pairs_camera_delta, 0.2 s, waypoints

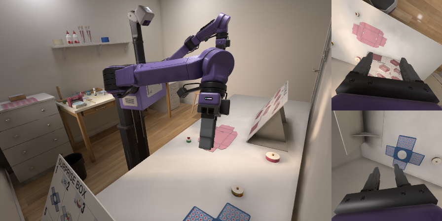R 105 84 422, -12 99 -7, 38 11 92, 41. L 331 -295 985, 10 93 37, 45 -37 81, 76. Camera 552, -9 -92 -37

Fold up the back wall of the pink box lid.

R: position x=+25 y=+4 z=+42 rotation rx=+2.3 ry=-5.5 rz=-5.1 grip=-3 | L: position x=+2 y=+38 z=+2 rotation rx=-2.5 ry=+10.2 rz=+2.4 grip=-6
